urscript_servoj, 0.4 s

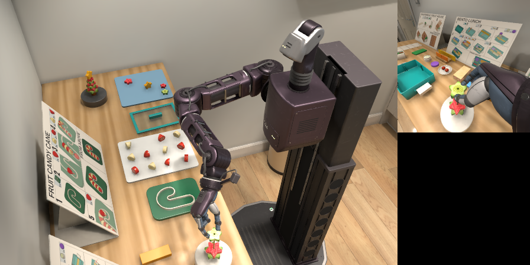R joints 88 -4 -88 94 51 -57 102, 419 292 1015, -19 56 -81, 94 33 0, 12, tips 13 22 104, 12 56 105, 6 38 53, -8 36 47, -18 35 43. Torso joints 640. Base. Camera 619 842 1968, -20 -69 -70, -96 28 0
servoj([1.5347, -0.0775, -1.5322, 1.6477, 0.8870, -0.9941, 1.7872])
rq_move(216)
set_thumb([0.013, 0.022, 0.104])
set_index([0.012, 0.056, 0.105])
set_middle([0.006, 0.038, 0.053])
set_ring([-0.008, 0.036, 0.047])
set_little([-0.018, 0.035, 0.043])
set_torso([0.640])
set_base([0.000, 0.000, 0.0000])

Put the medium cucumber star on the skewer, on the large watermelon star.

servoj([1.5109, -0.0771, -1.5459, 1.6475, 0.8591, -0.9857, 1.7937])
rq_move(255)
set_thumb([0.014, 0.033, 0.101])
set_index([0.014, 0.044, 0.102])
set_middle([0.006, 0.037, 0.053])
set_base([0.000, 0.000, -0.0001])
